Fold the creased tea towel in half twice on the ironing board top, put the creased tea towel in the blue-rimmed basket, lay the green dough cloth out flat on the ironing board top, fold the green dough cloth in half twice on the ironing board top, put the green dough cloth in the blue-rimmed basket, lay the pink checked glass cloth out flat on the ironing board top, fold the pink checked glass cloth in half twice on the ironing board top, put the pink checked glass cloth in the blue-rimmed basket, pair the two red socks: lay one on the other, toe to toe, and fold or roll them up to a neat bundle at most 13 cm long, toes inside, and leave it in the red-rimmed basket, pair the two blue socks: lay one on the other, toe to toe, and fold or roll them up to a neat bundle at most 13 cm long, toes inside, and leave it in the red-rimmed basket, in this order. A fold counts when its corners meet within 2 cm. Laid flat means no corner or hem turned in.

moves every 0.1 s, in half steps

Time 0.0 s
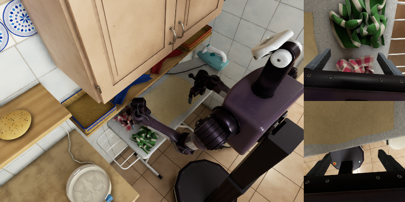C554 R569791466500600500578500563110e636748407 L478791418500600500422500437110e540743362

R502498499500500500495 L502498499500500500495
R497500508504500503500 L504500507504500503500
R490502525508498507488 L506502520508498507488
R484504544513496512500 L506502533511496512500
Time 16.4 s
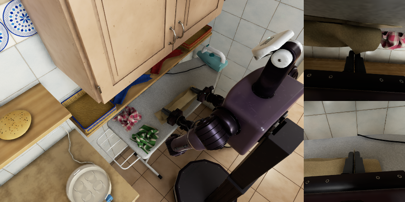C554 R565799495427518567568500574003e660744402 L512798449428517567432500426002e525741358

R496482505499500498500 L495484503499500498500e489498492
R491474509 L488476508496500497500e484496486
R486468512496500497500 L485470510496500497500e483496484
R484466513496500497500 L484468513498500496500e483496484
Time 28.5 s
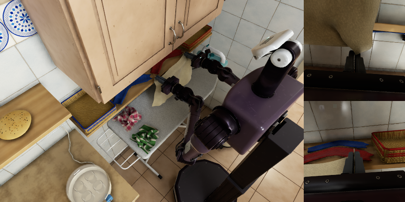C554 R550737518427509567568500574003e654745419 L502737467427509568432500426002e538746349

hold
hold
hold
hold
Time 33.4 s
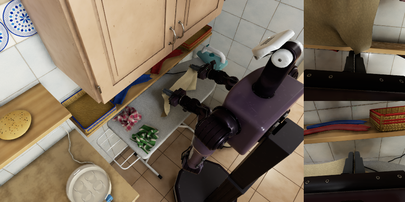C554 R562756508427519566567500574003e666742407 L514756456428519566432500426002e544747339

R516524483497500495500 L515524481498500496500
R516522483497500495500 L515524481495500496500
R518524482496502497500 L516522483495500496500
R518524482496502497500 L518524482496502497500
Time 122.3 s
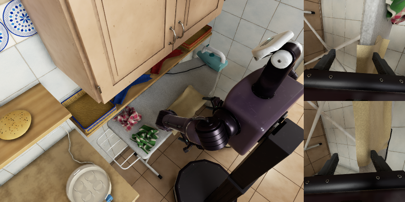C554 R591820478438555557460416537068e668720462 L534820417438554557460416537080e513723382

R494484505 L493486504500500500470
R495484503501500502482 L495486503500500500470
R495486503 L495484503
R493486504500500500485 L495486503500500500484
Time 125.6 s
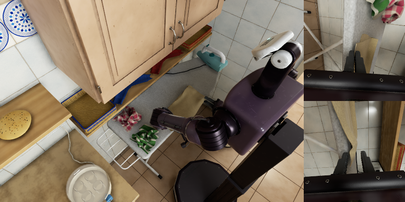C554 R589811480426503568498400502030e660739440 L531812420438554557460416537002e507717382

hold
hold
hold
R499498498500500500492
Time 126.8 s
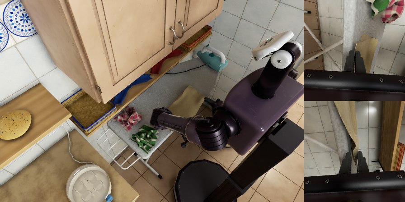C554 R589811480426503568498400503014e661739439 L531812420438554557460416537002e506717382

hold
hold
R498500496
R498500496500500500486
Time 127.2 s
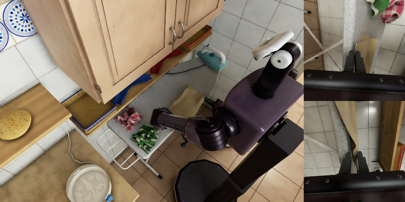C554 R589811480426503568498400502014e662739438 L531812420438554557460416537002e506717382

hold
R501500497
hold
hold
hold
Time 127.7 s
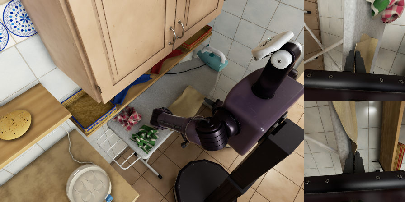C554 R589811480426503568498400503002e661740438 L531812420438554557460416537002e506717382

Re504500495
hold
hold
R499498498e505500493
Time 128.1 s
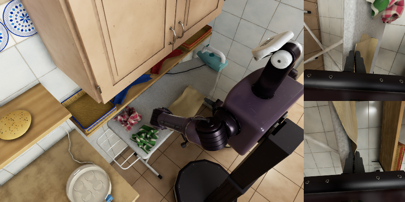C554 R589811480426503568498400503002e662740437 L531812420438554557460416537002e506717382

Re507502492
hold
hold
hold
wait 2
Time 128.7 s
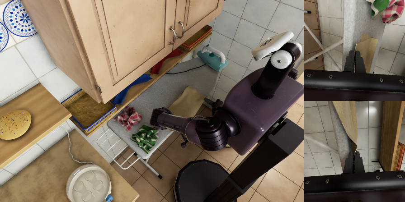C554 R589811480426503568498400502002e663740436 L531812420438554557460416537002e506717382

R498500496 L496500497 B500499501
R497500495502502499500 L494502496500502500500 B499496503
R496498493 L489502497 B498492506
R495498491500504500500 L487502497499502498500 B498490507
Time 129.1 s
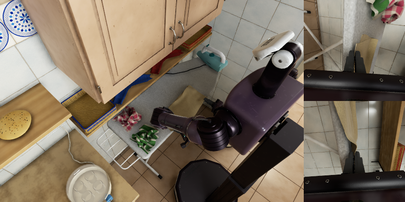C554 R589811480426503568497400502002e663740437 L530812420438554557460416536002e508716382

R495500489 L487500497499504498500 B498488508
R492500488500504500500 L485500497500504500500 B497487509
R492498488500504500500 L484502495500504500500 B497487510
R492498488500504500500 L484502495 B498488509
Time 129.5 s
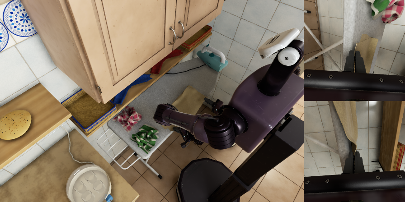C554 R589811480427503568497400502002e665741439 L531812420438554557460416536002e511713385

R493498490 L487500496499504498500 B498489508
R494498492500502500500 L489500497 B498492506
R496500493 B499495504
L498502496500500500500
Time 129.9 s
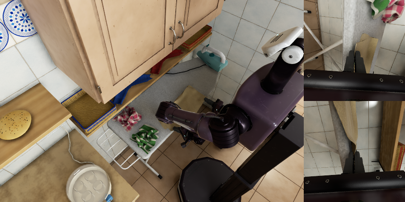C554 R589811480426503568498400502002e666742441 L531812420438554557460416537002e513711386

L498502496
hold
R501498497
hold
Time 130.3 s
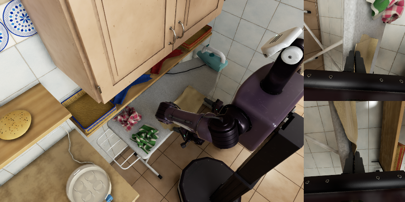C554 R589811480426503568497400502002e666742441 L530812420438554557460416537002e514711386

hold
hold
hold
R499498498498500496500 L501498497
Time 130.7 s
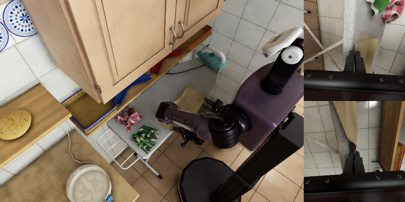C554 R589811480426504568497400502002e666742441 L531812420438554557460416537002e514711386

R500496500495500494500 L501496497499500498500
R498494501491500491500e531480522 L501496497498500496500
R498492501489500488500 L501494497495500496500
R500488500486500485500 L501490497495500496500
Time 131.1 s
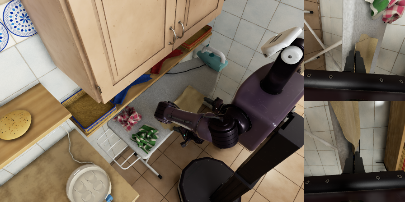C554 R589810481427515567489401510002e673738446 L531811420440557556458418539002e512709386

R498486501485500483500 L501486497495500496500
R497484499484500481500 L501484497495500496500
R497482499481500480500 L501480497495500494500
R498478501481498480500 L500478496495500494500
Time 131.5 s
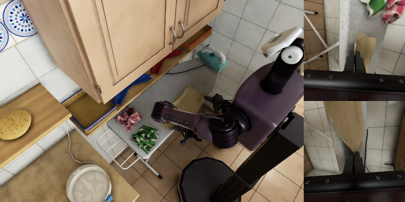C554 R588807481431534564475406523002e680729455 L531807420442562553455421542002e508706384

R500476500481498480500 L500478496495500496500
R500476500481500480500 L500474496495500496500
R499474498484500481500 L501472497496500493500
R499472498483500480500 L500472496495500494500
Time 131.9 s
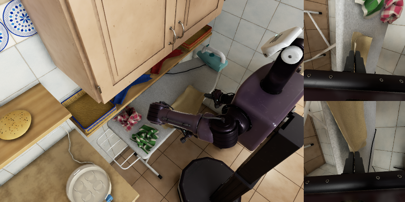C554 R588801481437552558461415535002e685719463 L531801420445566551451425545002e504702380

R499470498481500480500 L500470496495500496500
R499470498481500480500 L500470496495500496500
R499468498481500480500 L501468497495500494500
R501466497482498482500 L502468495493500490500
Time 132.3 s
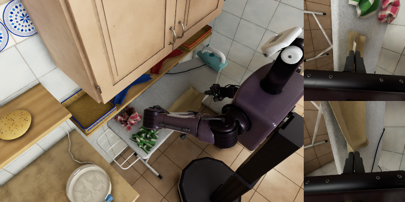C554 R588794482446569549450427547002e689708468 L531794419448571548448429548002e498700372

R501464497480498483500 L502468495490500485500
R500460496478498484500 L503464496488502481500e476484449
R500458496480498483500 L503458496487504480500e481486449
R500454496480496483500 L501452497487502480500
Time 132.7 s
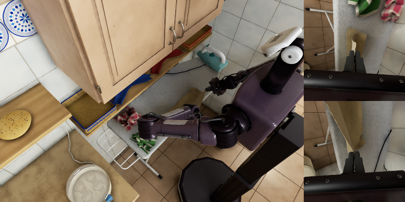C554 R588785481455581537441442555002e691697473 L532786419460582542440442555002e493698360

R501450497478496484500 L498450496487502480500
R504448498478498484500 L498446496487502480500
R504446498478498484500 L501444497487502480500
R502446495478498484500 L503444496486502480500e485456497
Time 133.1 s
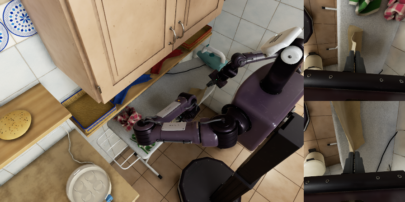C554 R589773482464590523433458562002e688694476 L531774419475591534433459561002e490694353

R504446494478498482500e457506526 L503444496485502479500e485436501
R504446494480498483500e457502526 L503446496487502480500e486432498
R504446494481498485500e459496525 L504446495488502481500e489434497
R503442489484498490500e471482522 L507442492492502484500e495434491
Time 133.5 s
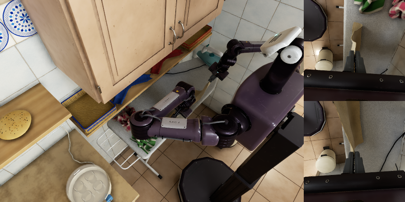C554 R590761481474596510429474565002e681693481 L532761418489596525429475565002e488680352

R505438488487500493500e480470519 L509438491495502489500e501430493
R509438487488500495500e486466516 L510436488495500491500e498430492
R509438487489498497500e489458514 L510438488497500490500e503432485
R510440488491498496500e496446513 L512440489496500488500e503450480
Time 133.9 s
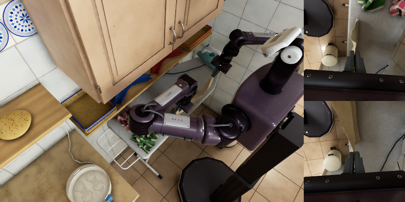C554 R592748479477597502428482567002e680684484 L534748416496597523427482566002e488664349

R510442488490500494500e494442510 L512444487495500489500e504466482
R509450487488500495500e494448505 L510452488495502491500e504468482
R510462488490498494500e496460502 L510464488497502490500e505470479
R509480491494498496500e496474502 L509482491497500490500e503482485
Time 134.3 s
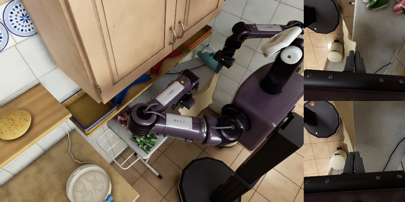C554 R594738477481598495427489567002e679673485 L536738414504598520427489567002e489656345

R505496493495500498500e498488501 L507498492
R504514494e497494499 L505514493499500498500
R504528494 L504530494
R504540494 L504542495
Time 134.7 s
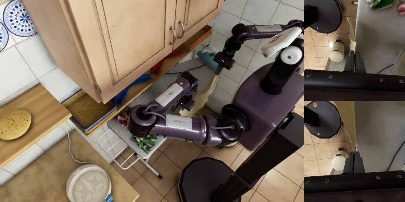C554 R595743476482598493427491567002e680671484 L537743413505598519427491567002e489658344

R504550494 L504550495
R504554495 L504554494
R503552496 L502552495
R503544496 L503544496
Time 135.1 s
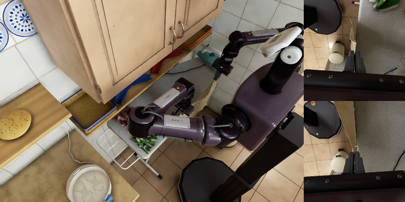C554 R595755476482598493427491567002e680674484 L538755413505598519427491567002e488664347

R503536496 L503536496
R501522497 L501522497
hold
L501500497
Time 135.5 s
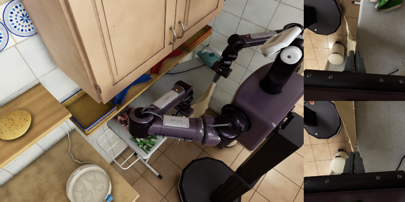C554 R595759476482598493427491567002e680676485 L538759413505598519427491567002e487667348

hold
hold
hold
hold
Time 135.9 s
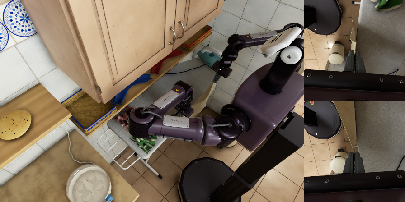C554 R595759476482598493427491567002e680676485 L538759413505598519427491567002e487667348

hold
hold
hold
hold
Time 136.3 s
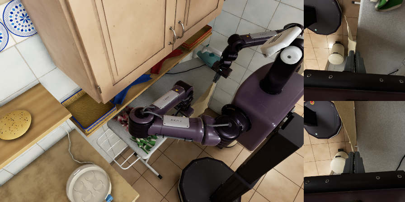C554 R595759476482598493427491567002e680676485 L538759413505598519427491567002e487667348

hold
hold
hold
hold
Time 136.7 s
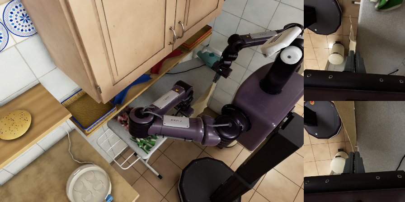C554 R595759476482598493427491567002e680676485 L538759413505598519427491567002e487667348

hold
hold
hold
hold
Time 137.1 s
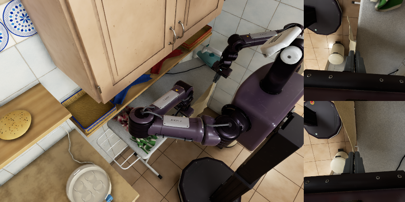C554 R595759476482598493427491567002e680676485 L538759413505598519427491567002e487667348

hold
hold
hold
hold
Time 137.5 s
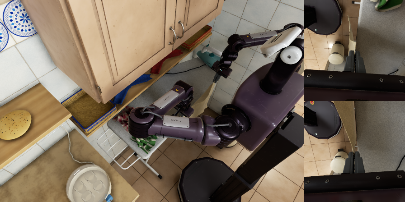C554 R595759476482598493427491567002e680676485 L538759413505598519427491567002e487667348

hold
hold
hold
hold
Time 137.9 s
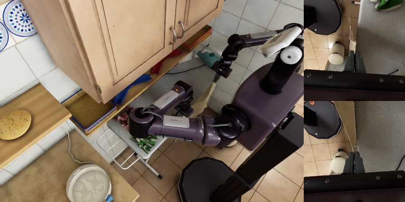C554 R595759476482598493427491567002e680676485 L538759413505598519427491567002e487667348

hold
hold
hold
hold
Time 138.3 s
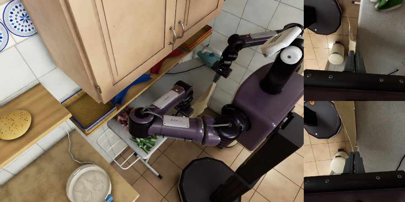C554 R595759476482598493427491567002e680676485 L538759413505598519427491567002e487667348

hold
hold
hold
R501500497
R498504501 L496504500
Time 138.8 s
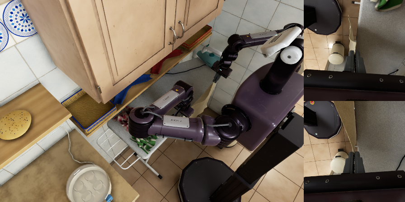C554 R595759476482598493427491567002e680676485 L538759413505598519427491567002e487667348

R492508506501500497500 L491510505498500501500
R486514512 L485516510
R484518517502500499500 L480518514498500501500
R482520518504500498500 L479520515498500501500
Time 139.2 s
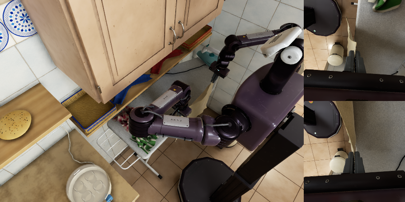C554 R593762479483598494427492567002e676677486 L534762416505598518427491567002e487669350

R480518519 L479518515498500501500
R480516519504500498500 L479516515499500503500
R480516517 L479516515499500503500
R478516518502502499500 L477516516496500502500
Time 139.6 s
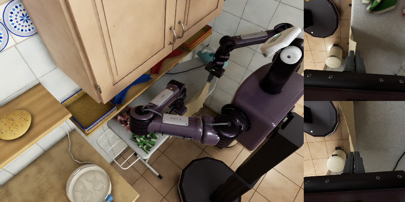C554 R588766483484599496426491567002e670679489 L529766420503599516427491568002e488670352

R479514520504502498500 L478514518496500502500
R479512520504500498500e467498510 L476514519499498503500
R479512520504500498500 L476512519500498504500
R477510521504500500500 L476512519500500504500
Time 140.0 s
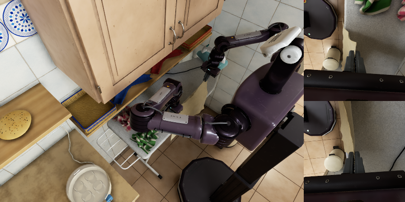C554 R583770489486599498427491567002e663679491 L524770425501599515426491567002e488671356

R477510521506500499500 L476512519498500505500
R475510522506500499500 L474510520498500505500
R475510522504502500500 L475510522501500506500
R475508522504502500500 L475508522501498506500
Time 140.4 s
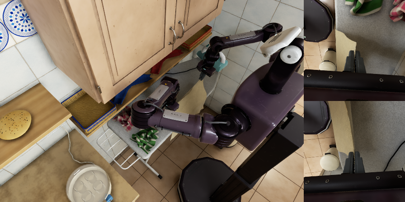C554 R577773494486599502427488567002e657680492 L518773430497599514427488567002e489673360

R474506520506500499500 L475506522498498505500
R474502520506500499500 L475502522498500505500
R475500522506500499500 L474500520500500504500
R475496522506500499500 L475498522500500504500e507496523
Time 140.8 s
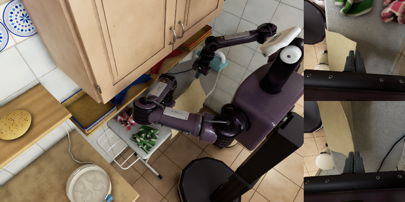C554 R571774499487599506427486567002e651681493 L512774435493599513427486567002e490673365

R474496520506502499500 L475496522498500505500e509494527
R475494522506502499500 L475494522499498507500e509496527
R477494521504500500500 L477494521e508494521
R481494516504500500500 L481494516500500504500e507498519
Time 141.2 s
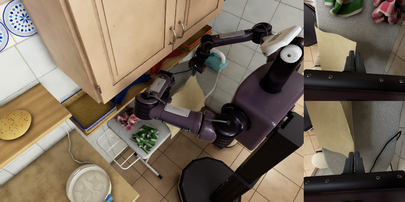C554 R565773504487599510427484567002e644681493 L507773441489599512427484566002e492671369

R488494511504500500500 L487494509e506500517
L495494503e504500512
R501496497
hold
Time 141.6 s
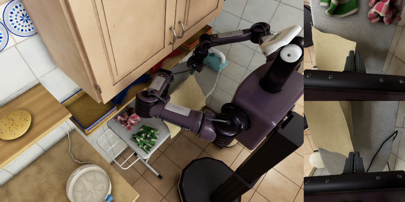C554 R563772506487598512427483567002e642680493 L505772442488598512427483567002e492671371

L501500497
hold
hold
hold
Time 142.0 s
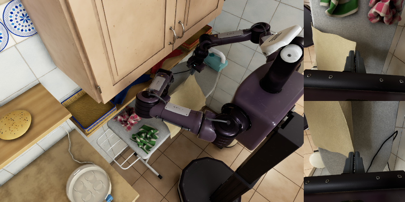C554 R563772506487598512427483567002e642680493 L505773442488598512427483567002e492671371

hold
R498504501504500503500 L497502499502500504500
R494510505505500504500 L493510504505500506500
R490516507506500508500 L490516507506500508500
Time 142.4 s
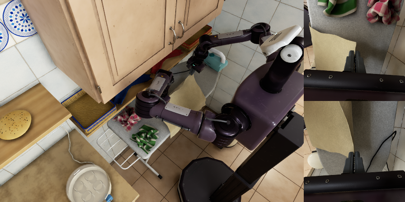C554 R563774507486598513428480566002e643681493 L504774443485598514428480566002e492672371

R488520511510500511500 L487520509507500510500
R488522511510500511500 L486522512510500511500
R488520511510500511500 L486522512510500511500
R488520511510500511500 L485520510510500511500
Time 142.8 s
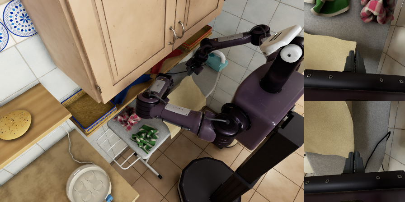C554 R560779510478596520430470564002e644684492 L501779446478596520430470565002e493675372

R486518512511500512500 L485520510513500512500
R485520510511500512500 L485520510513500512500
R485520510510500511500 L487520509510500511500
R488520511509500509500 L488520511509500509500
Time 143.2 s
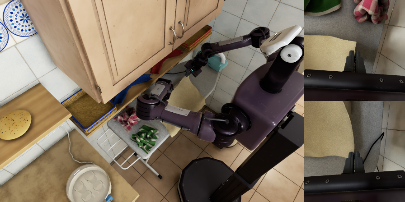C554 R556784513471592527432460562002e645687492 L497784449470592527433460562002e493678372

R486520512509500509500 L488520511509500509500
R486520512509500509500 L488520511509500509500
R486520512509500509500 L488520511509500509500
R486518512509500509500 L487520509507500510500e508510516
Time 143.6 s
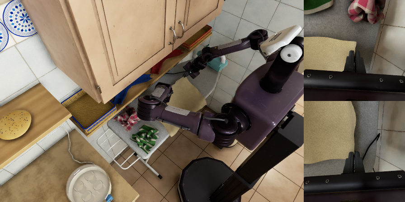C554 R553789516465588533435452559002e644690491 L494789452465587533436452559002e494682373

R488520511507500510500 L488520508506500508500
R488518511507500510500 L488518511508500507500
R488518511509500509500 L489520510509500509500
R486518512509500509500 L488520508509500509500
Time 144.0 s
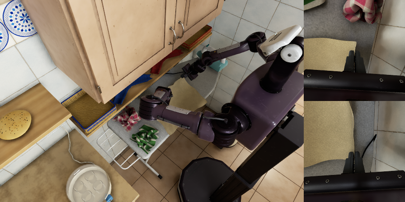C554 R550793519459583538439444556002e643694490 L491794455459583538439444556002e496685375

R487520509508500507500 L488518508508500507500e505524502
R488514508506500508500 L490514507506500508500e505530497
R491508505505500506500 L495510503505500506500e505526497
R498504501 L497504499
